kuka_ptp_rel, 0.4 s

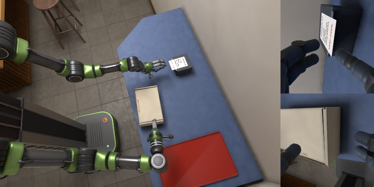R joints 13 26 72 72 -100 88, 638 -172 163, 12 51 -85, 2 -86 -51, 75, tips 0 -47 145, 12 46 147, -12 46 147. L joints 1 19 68 -3 -53 5, 776 242 103, 96 8 -27, -27 -2 -96, 22, tips 0 20 145, 12 -19 147, -12 -19 146. Torso joints 749. Base. Camera 607 -314 1137, -2 35 -93, 98 -18 -9

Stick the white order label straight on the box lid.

R: PTP_REL {A1 0.02, A2 -0.08, A3 0.16, A4 0.02, A5 -0.04, A6 0.04}
R: GRIP(75.5)
L: PTP_REL {A1 0.16, A2 10.05, A3 -22.71, A4 -2.19, A5 17.90, A6 2.29}
